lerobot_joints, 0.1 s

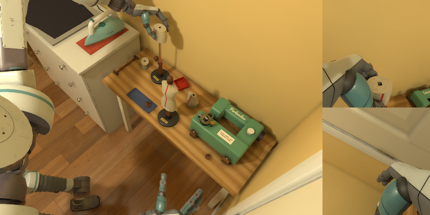R joints 26 17 -9 136 19 -31 95, 641 -81 1022, 50 86 12, 86 -50 1, 119, tips 21 -14 152, 30 130 154, 6 130 155. L joints 29 133 -40 102 -136 -23 -46, 637 657 1110, 39 -58 -72, -82 -58 1, 53, tips 21 -21 153, 33 -93 154, 9 -94 154. Torso joints 395. Base. Camera 544 -291 1930, 6 52 -85, 99 -10 0
{"right_j1.pos": 26.5, "right_j2.pos": 16.9, "right_j3.pos": -9.0, "right_j4.pos": 135.6, "right_j5.pos": 19.1, "right_j6.pos": -31.3, "right_j7.pos": 94.7, "right_grip.pos": 100, "right_thumb_x.pos": 21.3, "right_thumb_y.pos": -13.6, "right_thumb_z.pos": 151.9, "right_index_x.pos": 29.9, "right_index_y.pos": 129.6, "right_index_z.pos": 153.6, "right_middle_x.pos": 5.7, "right_middle_y.pos": 130.2, "right_middle_z.pos": 154.5, "left_j1.pos": 29.1, "left_j2.pos": 133.3, "left_j3.pos": -40.1, "left_j4.pos": 101.7, "left_j5.pos": -136.5, "left_j6.pos": -23.4, "left_j7.pos": -45.6, "left_grip.pos": 44, "left_thumb_x.pos": 21.3, "left_thumb_y.pos": -20.6, "left_thumb_z.pos": 153.1, "left_index_x.pos": 33.4, "left_index_y.pos": -93.1, "left_index_z.pos": 154.2, "left_middle_x.pos": 8.7, "left_middle_y.pos": -94.2, "left_middle_z.pos": 154.4, "t1.pos": 394.5, "forward.pos": 0.0, "left.pos": 0.0, "turn_left.pos": 0.0}

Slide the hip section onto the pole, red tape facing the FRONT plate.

{"right_j1.pos": 26.5, "right_j2.pos": 16.8, "right_j3.pos": -9.1, "right_j4.pos": 135.6, "right_j5.pos": 19.0, "right_j6.pos": -31.3, "right_j7.pos": 94.7, "right_grip.pos": 100, "right_thumb_x.pos": 21.2, "right_thumb_y.pos": -13.5, "right_thumb_z.pos": 151.9, "right_index_x.pos": 30.0, "right_index_y.pos": 129.5, "right_index_z.pos": 153.6, "right_middle_x.pos": 5.7, "right_middle_y.pos": 130.2, "right_middle_z.pos": 154.5, "left_j1.pos": 29.2, "left_j2.pos": 131.7, "left_j3.pos": -40.0, "left_j4.pos": 101.8, "left_j5.pos": -136.5, "left_j6.pos": -22.4, "left_j7.pos": -46.9, "left_grip.pos": 32, "left_thumb_x.pos": 22.6, "left_thumb_y.pos": -40.3, "left_thumb_z.pos": 150.0, "left_index_x.pos": 32.5, "left_index_y.pos": -83.8, "left_index_z.pos": 152.8, "left_middle_x.pos": 9.2, "left_middle_y.pos": -83.9, "left_middle_z.pos": 151.6, "t1.pos": 394.5, "forward.pos": 0.1, "left.pos": -0.1, "turn_left.pos": 0.0}
